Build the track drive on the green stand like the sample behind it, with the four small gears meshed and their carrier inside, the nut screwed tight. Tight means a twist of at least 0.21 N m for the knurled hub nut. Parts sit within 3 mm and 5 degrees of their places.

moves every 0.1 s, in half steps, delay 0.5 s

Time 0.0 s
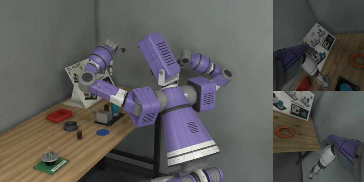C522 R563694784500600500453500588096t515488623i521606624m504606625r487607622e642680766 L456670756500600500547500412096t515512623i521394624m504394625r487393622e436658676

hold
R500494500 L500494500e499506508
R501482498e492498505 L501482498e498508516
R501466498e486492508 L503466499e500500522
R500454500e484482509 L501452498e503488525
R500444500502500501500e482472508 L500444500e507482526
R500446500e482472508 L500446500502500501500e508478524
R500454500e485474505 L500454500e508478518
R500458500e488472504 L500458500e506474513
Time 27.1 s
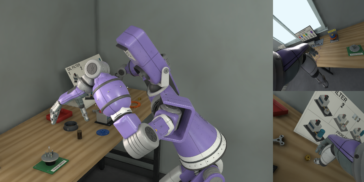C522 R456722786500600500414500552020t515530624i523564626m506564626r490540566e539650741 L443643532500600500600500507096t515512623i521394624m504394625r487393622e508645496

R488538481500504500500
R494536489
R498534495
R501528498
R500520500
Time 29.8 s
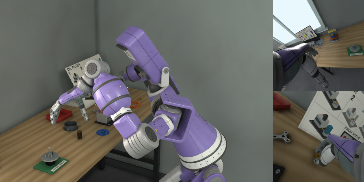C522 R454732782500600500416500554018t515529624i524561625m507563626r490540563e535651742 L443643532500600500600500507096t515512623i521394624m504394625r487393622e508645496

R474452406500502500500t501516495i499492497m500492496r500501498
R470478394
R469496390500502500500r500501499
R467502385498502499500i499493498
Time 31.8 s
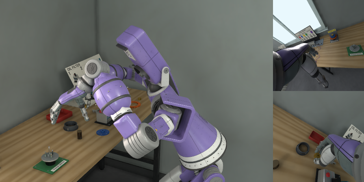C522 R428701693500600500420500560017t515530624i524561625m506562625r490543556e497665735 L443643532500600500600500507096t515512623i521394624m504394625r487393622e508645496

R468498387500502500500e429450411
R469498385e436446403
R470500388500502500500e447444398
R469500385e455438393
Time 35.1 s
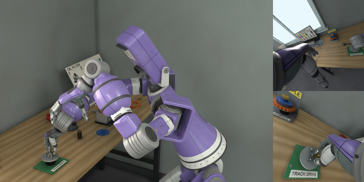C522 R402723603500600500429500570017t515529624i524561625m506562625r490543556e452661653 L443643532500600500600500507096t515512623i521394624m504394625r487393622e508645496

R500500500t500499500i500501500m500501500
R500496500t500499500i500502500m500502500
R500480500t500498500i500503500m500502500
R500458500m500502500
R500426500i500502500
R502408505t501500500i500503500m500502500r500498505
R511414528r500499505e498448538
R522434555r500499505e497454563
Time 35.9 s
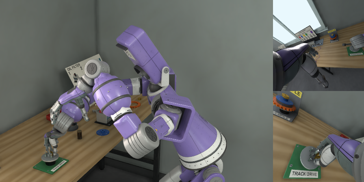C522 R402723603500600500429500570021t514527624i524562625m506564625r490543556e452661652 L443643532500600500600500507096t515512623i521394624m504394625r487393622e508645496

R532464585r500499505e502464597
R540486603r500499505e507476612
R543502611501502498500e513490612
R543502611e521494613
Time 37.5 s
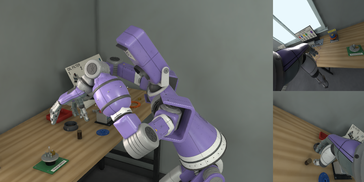C522 R426701664500600500429500571026t515526624i524567625m506567625r490540566e472647716 L443643532500600500600500507096t515512623i521394624m504394625r487393622e508645496

R546500605
R547500606
R552502605500502500500
R554500604
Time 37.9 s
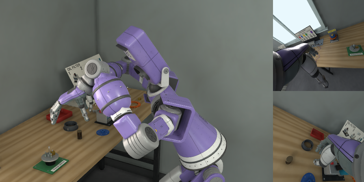C522 R435701686500600500429500571026t515526624i524567625m506567625r490540566e493651733 L443643532500600500600500507096t515512623i521394624m504394625r487393622e508645496

R556500600e620538494
R558500599
R562502601
R565502600
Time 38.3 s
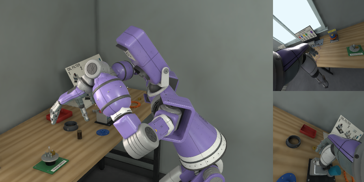C522 R445701708500600500429500571026t515526624i524567625m506567625r490540566e518658741 L443643532500600500600500507096t515512623i521394624m504394625r487393622e508645496

R563498599e580526470
R562498596
R561500598
R561500598e550512474
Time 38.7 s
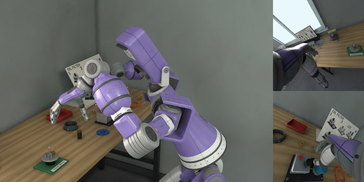C522 R456701729500600499430500571026t515526624i524567625m506567625r490540566e543665741 L443643532500600500600500507096t515512623i521394624m504394625r487393622e508645496

R563500599e538510478
R563500599e528510483
R563500599e520508486
R562500596
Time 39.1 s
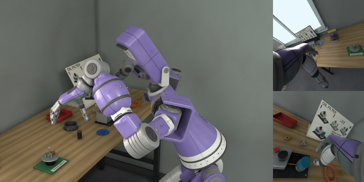C522 R470701750500600499430501571026t515526624i524567625m506567625r490540566e561670735 L443643532500600500600500507096t515512623i521394624m504394625r487393622e508645496

R564500601
R564502601
R561500598e486502508
R562504596
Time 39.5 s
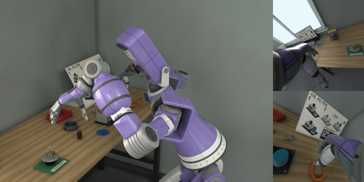C522 R483701770500600499430501571026t515526624i524567625m506567625r490540566e569672730 L443643532500600500600500507096t515512623i521394624m504394625r487393622e508645496

R556522588502502501500
R550542581
R534568556
R518584531
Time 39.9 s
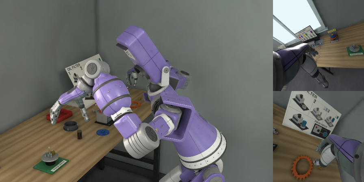C522 R496701790500600499430501571026t515526624i524567625m506567625r490540566e570671729 L443643532500600500600500507096t515512623i521394624m504394625r487393622e509645496

R506580511
R501562503
R500536500
hold
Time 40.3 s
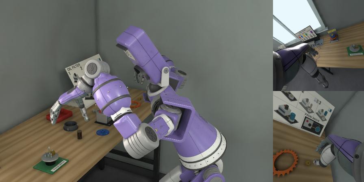C522 R508705809499600499430500572026t515526624i524567625m506567625r490540566e565672732 L443643532500600500600500507096t515512623i521394624m504394625r487393622e508645496

hold
hold
R493512491t500494500i500506500m500506500
R487524484
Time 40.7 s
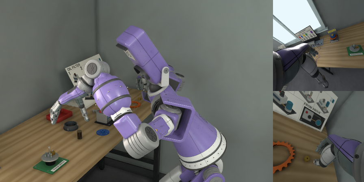C522 R510720813500600500430500572026t515526624i524567625m506567625r490540566e563677732 L443643532500600500600500507096t515512623i521394624m504394625r487393622e508645496

R483532483i500505500e503520493
R485536484e500522494
R491536490
R497534497
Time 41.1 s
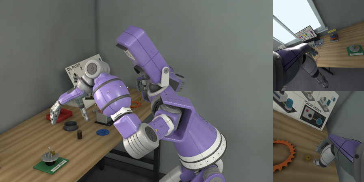C522 R510722813500600500430500572026t515526624i524567625m506567625r490540566e563677732 L443643532500600500600500507096t515512623i521394624m504394625r487393622e508645496

R500528500
R500522500
Re501494503
hold
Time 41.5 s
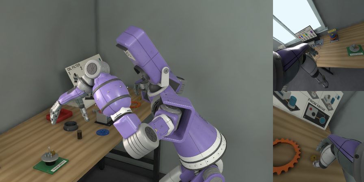C522 R507729809500600500430500572037t515520624i524573625m506573625r490540566e564681730 L443643532500600500600500507096t515512623i521394624m504394625r487393622e508645496

hold
hold
Rt500503500i500497500m500497500
Rt500505500i500495500m500495500
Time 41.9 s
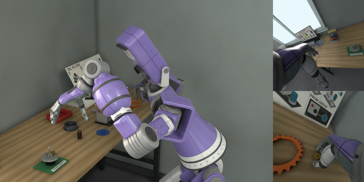C522 R507735809500600500431500572038t515520624i524573625m506573625r490540566e563683730 L443643532500600500600500507096t515512623i521394624m504394625r487393622e508645496

Ri500495500m500495500
Rt500504500i500495500m500495500
Rt500504500i500495500m500495500
Ri500495500m500495500
Rt500504500i500495500m500495500
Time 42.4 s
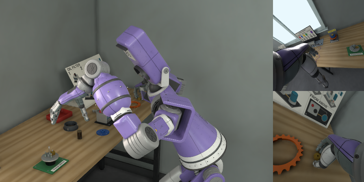C522 R507734809500600500430500572035t515522624i524572625m506571625r490540566e564682730 L443643532500600500600500507096t515512623i521394624m504394625r487393622e508645496

Rt500504500i500495500m500495500
Rt500502499i500499499m500499499
Rt501509498i499496499m500497498r500500499
Rt501516496i499494498m500494497r500500497
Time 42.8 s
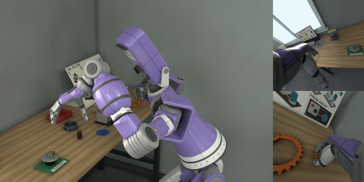C522 R507734809500600500430500572023t515527624i524565625m506565625r490540566e564682730 L443643532500600500600500507096t515512623i521394624m504394625r487393622e508645496

Rt501517495i498492498m500492497
R500498500t501517495i498490497m500491497r500500497
R500482500500498500500r500500497
R500460500
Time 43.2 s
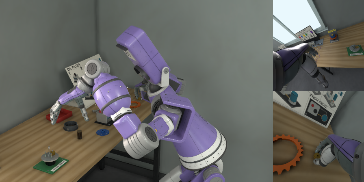C522 R507734809500600500430500572020t515527624i524562625m506562625r490540566e564682730 L443643532500600500600500507096t515512623i521394624m504394625r487393622e508645496

R500430500500494500500r500501497
R499408497500488500500
R495392492500484500500
R490394481501482498500r500501497e498468510
